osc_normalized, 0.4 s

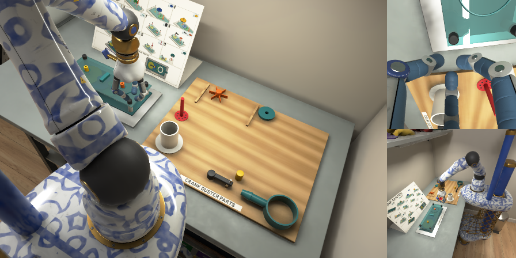R 391 234 110, 1 0 -100, 81 -59 0, 18, tips 0 -19 146, 14 8 145, -14 8 145. Base. Camera -104 -200 785, 56 24 -79, 48 -87 7

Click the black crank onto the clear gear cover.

[-0.117, -0.495, 0.074, -0.009, 0.008, 0.421, 0.24, 0.000, -0.018, 0.004, 0.013, 0.008, 0.000, -0.007, 0.007, 0.001, 0.000, 0.000, 0.000]
